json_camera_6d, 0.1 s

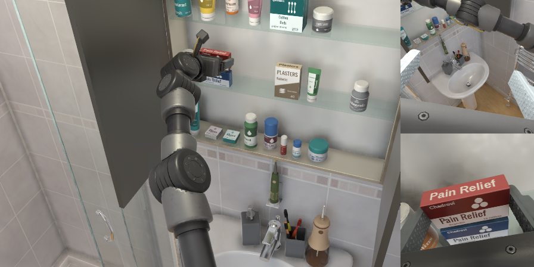R 41 -213 1313, 44 -28 85, 89 23 -39, 90. L -412 126 759, 86 -5 51, 34 81 -48, 110. Camera 2240, -7 -78 -62
{"right": {"position": [0.041, -0.213, 1.313], "rotation": [0.082, -0.932, -0.352, 0.893, 0.226, -0.390], "gripper": 0.090}, "left": {"position": [-0.412, 0.126, 0.759], "rotation": [0.390, -0.582, -0.714, 0.338, 0.812, -0.477], "gripper": 0.110}}

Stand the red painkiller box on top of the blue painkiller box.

{"right": {"position": [0.041, -0.210, 1.317], "rotation": [0.082, -0.932, -0.352, 0.893, 0.226, -0.390], "gripper": 0.085}, "left": {"position": [-0.412, 0.126, 0.759], "rotation": [0.391, -0.582, -0.714, 0.338, 0.812, -0.477], "gripper": 0.110}}
